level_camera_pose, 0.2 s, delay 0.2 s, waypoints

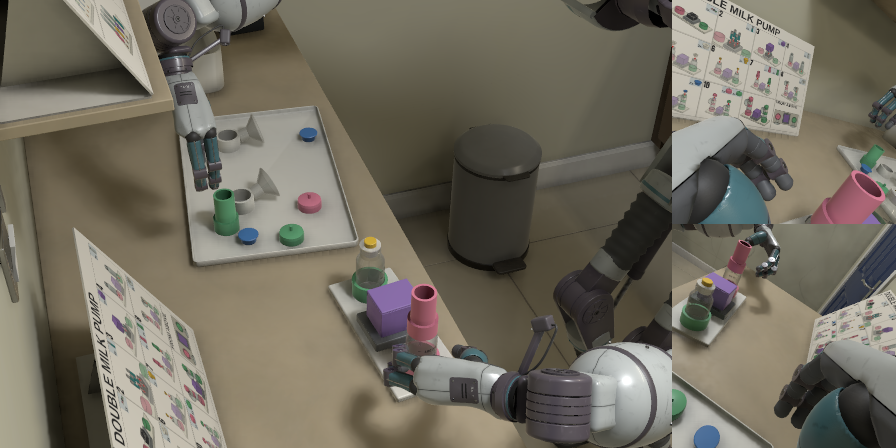R -245 1052 1434, 1 100 -2, 26 -2 -96, 54, tips 21 21 154, 33 95 155, 9 95 155. L 125 1101 1031, -12 53 84, 99 0 14, 63, tips 21 -16 153, 34 -99 155, 9 -100 154. Base. Camera 1213, -1 64 77, 100 1 0
R439763609501600498526498404054t500500500i500500500m500500500 L531775508488553584599500514063t500500500i500500500m500500500 B500500500

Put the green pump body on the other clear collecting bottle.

R444761614501600498526497404055t500500499m500501500 L531775508488553584599500514064t500501500
